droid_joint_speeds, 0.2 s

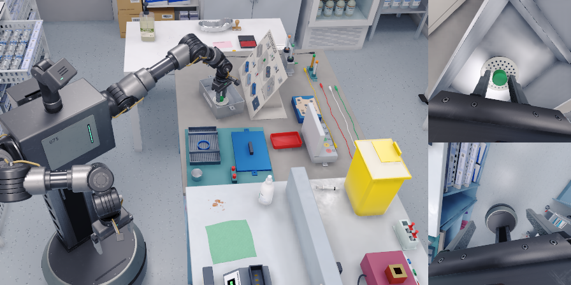R joints 124 8 -113 83 -77 35 162, 555 -100 253, 0 0 -100, 0 -100 0, 110. L joints -16 110 -90 69 21 40 -68, 69 850 28, 0 0 -100, 15 -99 0, 38. Torso joints 722. Base. Camera 1319 -423 1532, -49 49 -72, 68 74 4

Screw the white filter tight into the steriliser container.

[0.00, 0.00, 0.00, 0.00, 0.00, 0.00, 0.00, 0.00, 0.55, 0.02, -0.05, 0.06, -0.64, 0.05, 1.60, 0.65, 0.000, 0.000, 0.000, 0.00]
